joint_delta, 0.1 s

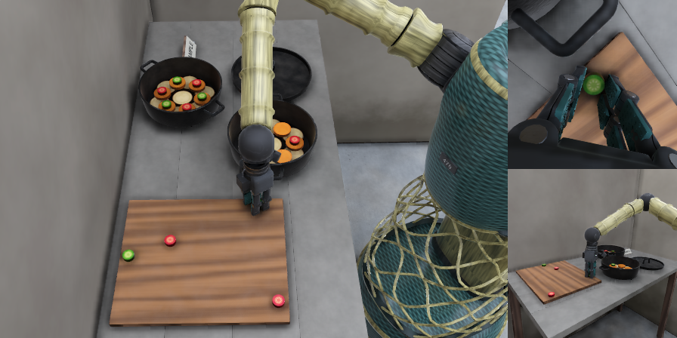R joints 121 43 50 119 -78 -65 58, 642 -177 839, 0 0 -100, -12 99 0, 29. Torso joints 539. Base. Camera 993 575 1993, -26 -57 -78, -91 42 0

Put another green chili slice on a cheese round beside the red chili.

R514502503501514491494499 B500500500
